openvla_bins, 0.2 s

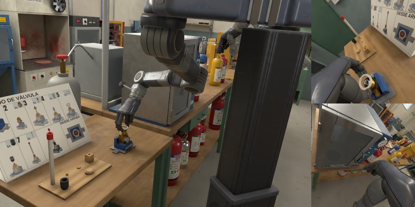R 356 -260 1302, -8 95 32, -36 -32 88, 96, tips 15 -12 123, 21 106 124, 4 106 125, -13 107 122, -28 104 102. L -146 107 1168, -10 94 32, 48 -23 84, 37, tips 15 -20 124, 24 -72 125, 6 -71 125, -10 -42 57, -22 -41 52. Base. Camera 596, 8 -94 -32

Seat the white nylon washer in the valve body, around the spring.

128 128 128 128 128 128 255 128 128 128 128 128 128 128 128 128 128 128 128 128 128 128 128 135 130 128 128 128 58 128 128 128 128 128 128 128 128 128 128 128 128 128 128 128 128 128 128
